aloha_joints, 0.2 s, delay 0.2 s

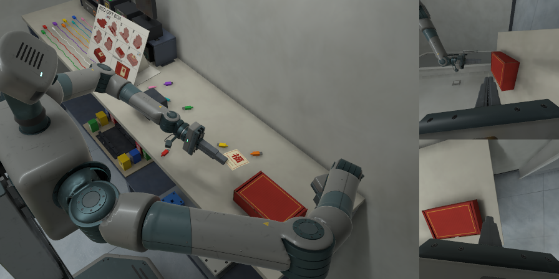R joints 99 57 -118 81 -76 68 -141, 643 -467 985, 0 10 -100, -32 -94 -9, 0. L joints 59 35 -92 105 -20 2 -5, 571 -93 989, 24 -95 -21, -16 17 -97, 0. Torso joints 809. Base. Camera -10 -705 1988, 44 53 -73, 77 -64 1
[1.026, 0.607, -1.610, 1.828, -0.347, 0.032, -0.079, 0.00, 1.736, 0.987, -2.065, 1.420, -1.324, 1.195, -2.462, 0.00, 0.809, 0.000, 0.000, 0.000]

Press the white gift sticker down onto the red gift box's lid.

[1.034, 0.320, -1.615, 1.623, -0.286, -0.034, -0.025, 0.00, 1.736, 0.987, -2.065, 1.421, -1.324, 1.195, -2.461, 0.01, 0.809, 0.000, 0.000, 0.000]
